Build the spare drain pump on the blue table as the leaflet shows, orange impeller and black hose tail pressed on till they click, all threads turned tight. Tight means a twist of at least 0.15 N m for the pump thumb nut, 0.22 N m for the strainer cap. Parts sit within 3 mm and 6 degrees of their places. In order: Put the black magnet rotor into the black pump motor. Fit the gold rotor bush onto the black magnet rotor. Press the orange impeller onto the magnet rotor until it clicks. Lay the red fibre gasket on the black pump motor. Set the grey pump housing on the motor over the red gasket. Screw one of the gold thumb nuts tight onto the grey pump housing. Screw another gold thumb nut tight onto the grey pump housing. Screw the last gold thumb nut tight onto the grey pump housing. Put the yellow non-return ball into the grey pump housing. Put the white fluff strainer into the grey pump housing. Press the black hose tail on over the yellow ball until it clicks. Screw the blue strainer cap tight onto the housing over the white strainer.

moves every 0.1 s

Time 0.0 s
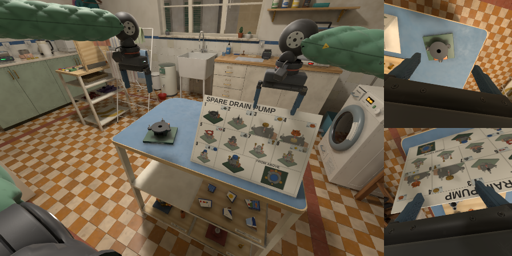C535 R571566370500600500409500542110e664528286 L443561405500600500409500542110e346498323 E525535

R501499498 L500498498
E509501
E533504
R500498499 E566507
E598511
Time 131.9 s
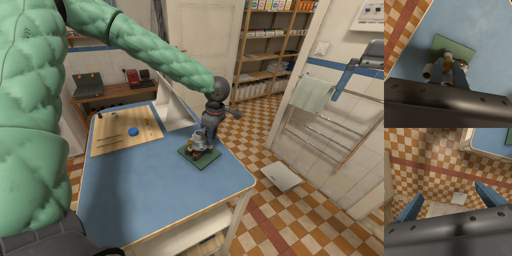C536 R601542330500600500423500563110e683522241 L520604373500600501440500420020e409488368 E526536

L499503499
L499502499
hold
hold
L499500499500519500500
L499500499500538500500e496519510
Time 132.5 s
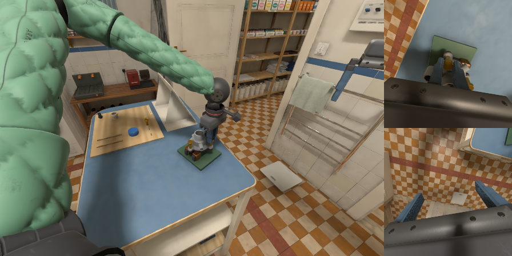C536 R601543330500600500423500563110e683522241 L520605373500600501426500433020e409489369 E526536

L499500499500548499500
L499500499500554499500
L499500499500555500500e496520509
L499500499500556500500
L499500500500555500500
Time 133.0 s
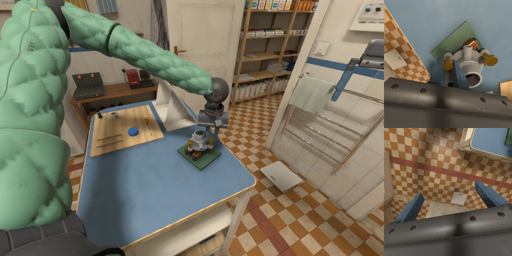C536 R601542330500600500423500563110e683522241 L520605373500600501401500517020e404498371 E526536

L499500500500556500500e498517508
L500500500500556500500
L500500500500555500500e499518508
L500500500500555500500
L500500500500556500500e500516507
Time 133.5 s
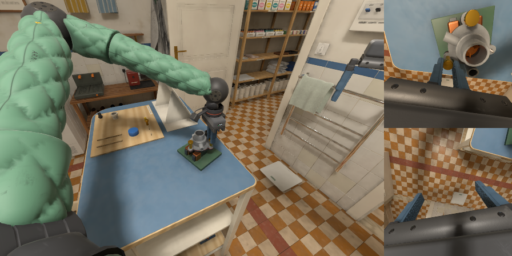C536 R601543330500600500423500563110e683522241 L519605373501600500476500597020e401505374 E526536

L500500499500555500500
L500500499500555500500e502514506
L501500499500556500500
L501500499500556500500e502515507
L501500499499555500500
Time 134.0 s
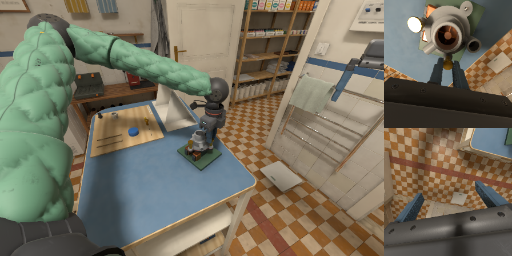C536 R601543330500600500423500563110e683522241 L520605373500600500572500570020e399511375 E526536

L501500499499555500500e503513506
L501500499500556500500
L501500498500556500500e503514506
L501500498500553500500e505505504
L501500498499551500500e508493501
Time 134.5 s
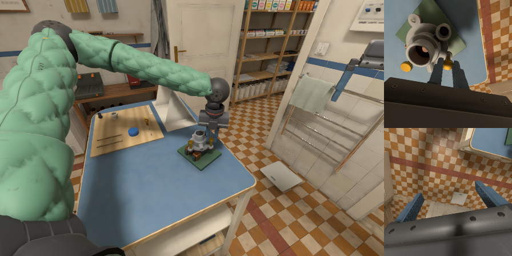C536 R601543330500600500423500563110e683522241 L520605373499600500597501474020e399515376 E526536

L500500498499553500500
L500500498500554500500
L500500498500552500500e509491500
L500500498500545500510e514476496
L500500498500530500507
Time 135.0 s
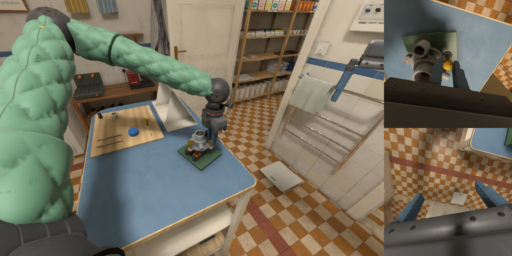C536 R601543330500600500423500563110e683522241 L520605373500600501539501408022e402508375 E526536

Le507497501
L499499499500502500500
hold
L499499499
hold
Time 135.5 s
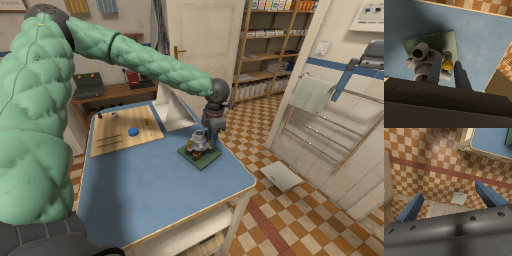C536 R601543330500600500423500563110e683522241 L520605373500600500534500406027e402506374 E526536

hold
L500498500500485500500
L499498500500469500500
L499499499500457500500
L499499499500450500500e509494500
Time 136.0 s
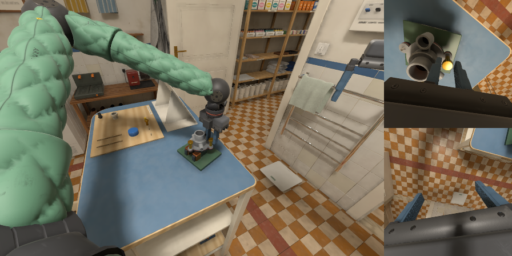C536 R601543330500600500423500563110e683522241 L520605373500600500569500428027e403503373 E526536

L499498499500447500500
L499498499501444500500
L500498499501444500500e511489498
L500499499500445500500
L499499499500445500500
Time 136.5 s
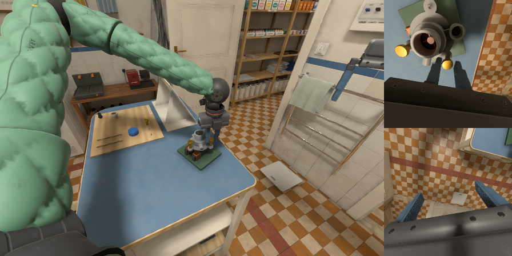C536 R601542330500600500423500563110e683522241 L520605373500600500595500533027e406496371 E526536

L499498499500445500500
L499498499500445500500e512488498
L499498500500446500500
L499499499500445500500
L499499499500446500500
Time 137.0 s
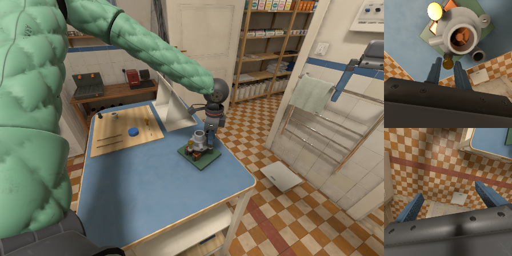C536 R601543330500600500423500563110e683522241 L520605373500600499529501596027e410487367 E526536

L499498499501445500500
L500498499501443500500
L500498499500443500500
L499498500500445500500e517488495
L498499500500447500500e510497499
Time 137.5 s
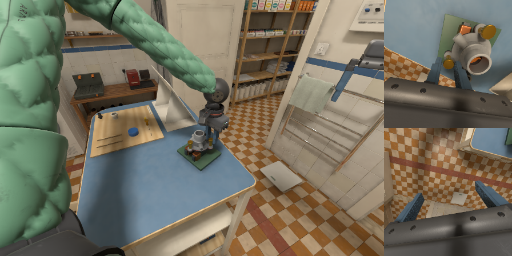C536 R601543330500600500423500563110e682522241 L520605373500600500424500565027e418475361 E526536

L498499499500447500500e505503503
L498499499500447500500e504504505
L499499499500446500500e504504505
L499499499500445500500e504505505
L499498499500446500500e503505505
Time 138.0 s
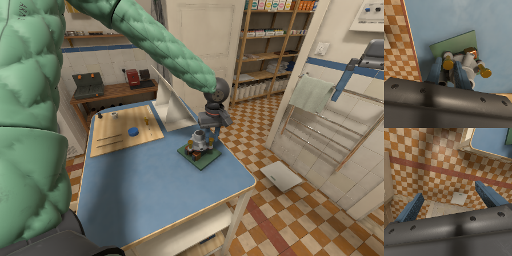C536 R601543330500600500423500563110e683522241 L520605373500600500405500469027e419474361 E526536

L499498500501445500500e503505505
L499499499501452500500e497514510
L499499499500461499485e488525515
L499499500500476499500e490523514
L498499500500492500500
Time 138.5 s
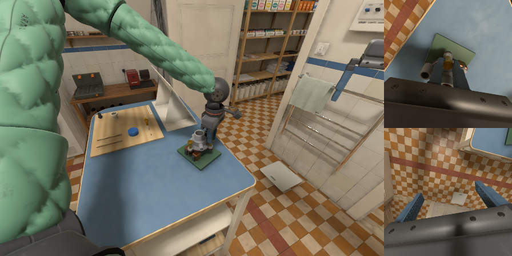C536 R601543330500600500423500563110e683522241 L520605373500600500447500415020e414480364 E526536

hold
L499499500500500500500
hold
hold
L499499500500511500500e493522513
L499499500500523500500e487532517
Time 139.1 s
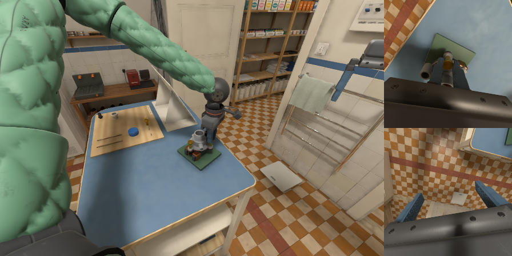C536 R601543330500600500423500563110e683522241 L520605373500600500446500416020e412483366 E526536

L498499500500537499500
L499500500500549499500e494522511
L499500500500555500500
L499500500500554500500e496521511
L500500500500554500500
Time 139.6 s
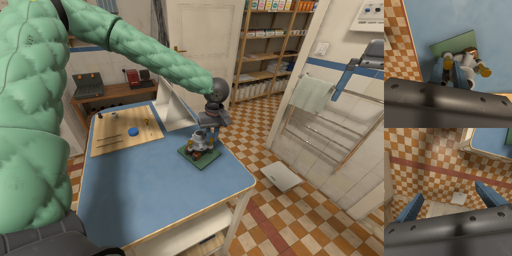C536 R601543330500600500423500563110e683522241 L520605373500600500400500492020e406494370 E526536

L500500500500552500500e502510506
L500500500500553500500
L500500500500555500500
L500500500500554500500e499516508
L501500500500556500500
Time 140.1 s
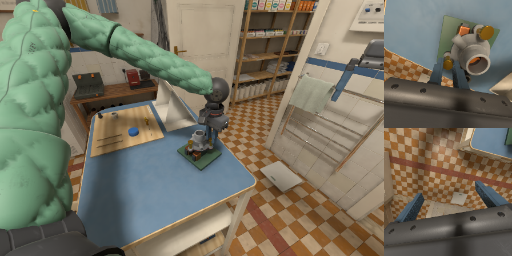C536 R601543330500600500423500563110e683522241 L519605373499600500440500580020e404500372 E526536

L501500500500556499500e500518508
L501500499500556499500
L501500499500556499500e500515506
L501500499500556500500e500516507
L501500498500556500500
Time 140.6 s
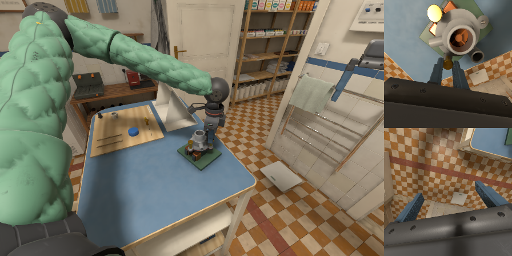C536 R601543330500600500423500563110e683522241 L519605373499600501539500592020e401506374 E526536

L501500498499555500500e501515507
L501500498499555500500
L501500498499556499500e501513505
L501500497499556500500e501514506
L501500497500556500500
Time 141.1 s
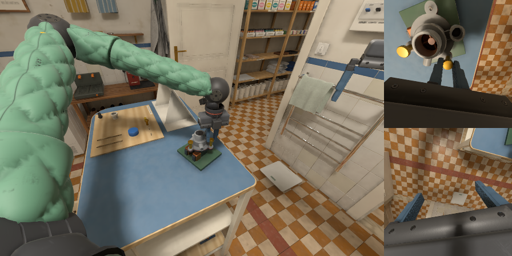C536 R601543330500600500423500563110e683522241 L520605373500600500599500512020e399512376 E526536

L501500497499555500500e502513506
L500500497499556500500
L500500497499555500500
L500500497499553500500
L500500498499545500500e507492500
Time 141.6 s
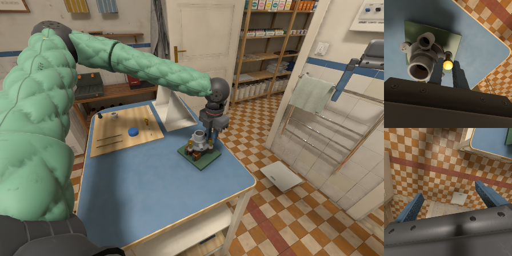C536 R601543330500600500423500563110e683522241 L520605373500600500562501422020e399515377 E526536

L499500498499532500510e511480497
L499500498500520500507e510482497
hold
hold
hold
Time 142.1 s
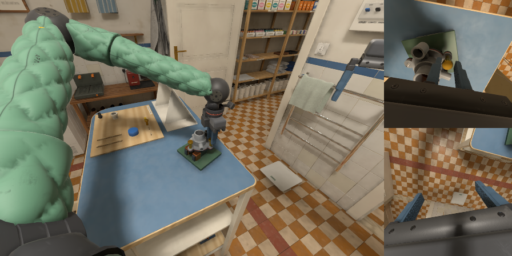C536 R601542330500600500423500563110e683522241 L520605373500600500534500406027e401508375 E526536

hold
hold
hold
L500498499500485500500
L500498499500469500500
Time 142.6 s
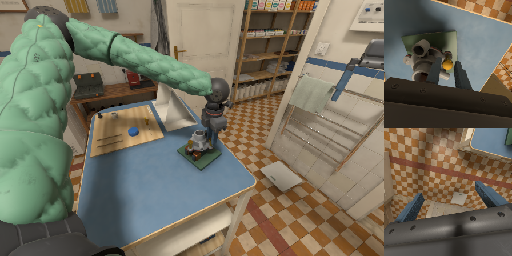C536 R601542330500600500423500563110e683522241 L520605373500600500543500409027e401507375 E526536

L499499499500457500500e507495501
L499499499500449500500
L499499499500447500500e508491499
L500498499500446500500
L500498499501445500500e509491499
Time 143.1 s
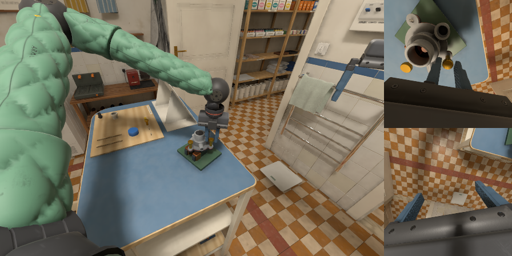C536 R601542330500600500423500563110e683522241 L520605373500600500600500491027e403501373 E526536

L500498499501445500500
L499499499500445500500
L499498500500445500500e511489498
L499499499500445500500
L499499499500445500500
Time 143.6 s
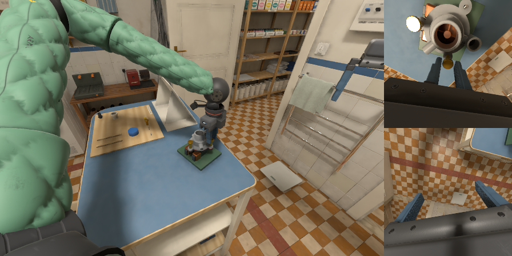C536 R601542330500600500423500563110e683522241 L520605373500600500557500582027e406494370 E526536

L499499499500444500500e513487497
L500498499500445500500
L499498499500445500500
L499498500500446500500
L499499499500445500500e517485496
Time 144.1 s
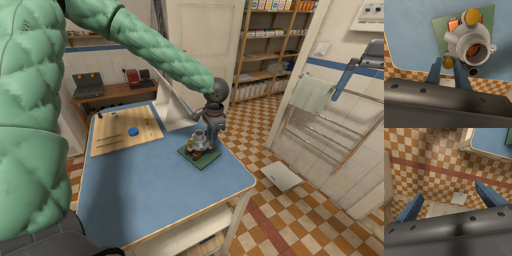C536 R601542330500600500423500563110e683522241 L520605373500600500458500591027e412483366 E526536

L499499499500445500500
L499499499500443500500
L499498499500445500500e518486494
L499498499501447500500e511496499
L499499500500447500500e506503503
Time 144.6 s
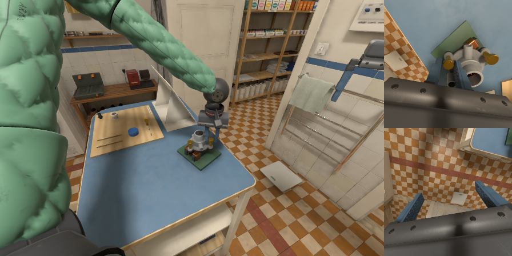C536 R601543330500600500423500563110e682522241 L520605373500600500400500509027e418474361 E526536

L498499500500445500500e505505505
L499499500500445500500e504505505
L499499499500446500500e503506505
L499499499500453500500e496516510
L499499499501462500485e488526516
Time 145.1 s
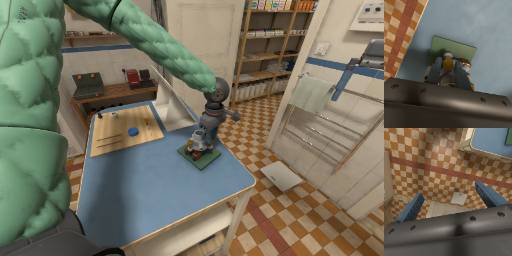C536 R601542330500600500423500563110e682522241 L520605373500600500436500423027e417476362 E526536

L499499499500477499500e491522514
hold
hold
hold
hold
L499499500501500500490
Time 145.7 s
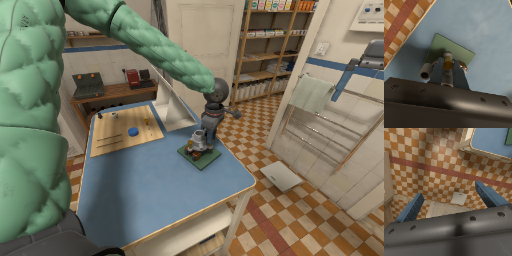C536 R601543330500600500423500563110e683522241 L520605373500600500447500415020e414481364 E526536

hold
hold
hold
hold
L499499499500511500500e493523513
L499499499500523500500e487532517
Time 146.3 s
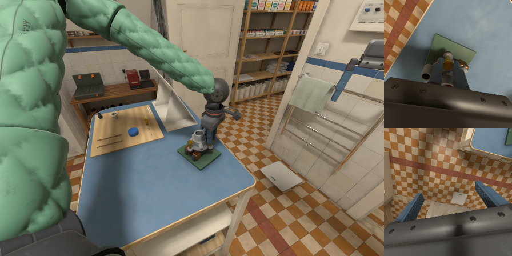C536 R601543330500600500423500563110e682522241 L520605373500600500438500422020e412483366 E526536

L499499500500537500500
L499499500500549500500e494524512
L500499500500554500500
L500499500500555500500
L500499500499553500500e496520510
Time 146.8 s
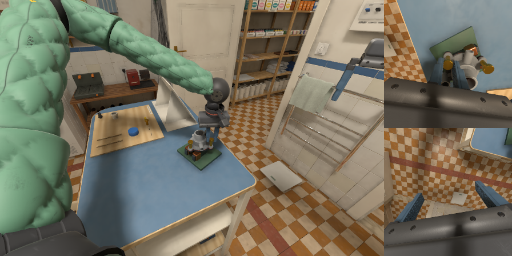C536 R601542330500600500423500563110e683522241 L520605373500600500400500503020e407493370 E526536

L500499500499551500500e500514508
L500499500500553500500
L500499500500554499500
L501499500500554499500
L501499500500554499500e499518508
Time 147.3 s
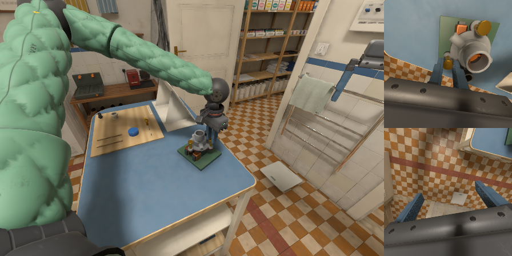C536 R601543330500600500423500563110e683522241 L520605373499600500449500586020e404499372 E526536

L501499499500555499500
L501499499500556499500e499516507
L501499499500555499500
L501499499500555500500e500516507
L501499498499555500500
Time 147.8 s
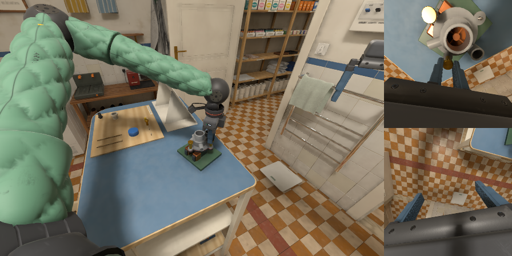C536 R601543330500600500423500563110e683522241 L519605373499600501539500592020e401506374 E526536

L501499498499556500500e501515506
L501499498499555499500
L501499498499556499500e501515506
L501499498500555500500
L501499497500555500500e502513506
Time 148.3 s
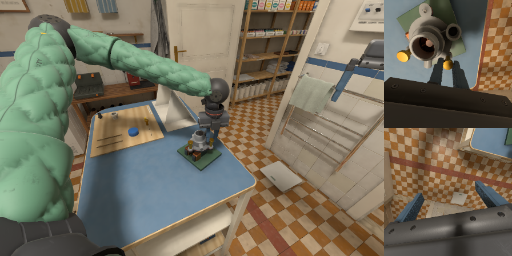C536 R601543330500600500423500563110e683522241 L520605373500600500600500501020e400512376 E526536

L501499497500555500500
L500499497499554500500e502512505
L500499497499555500500
L500499498499554500500e505501502
L500499498500544500500e508491500
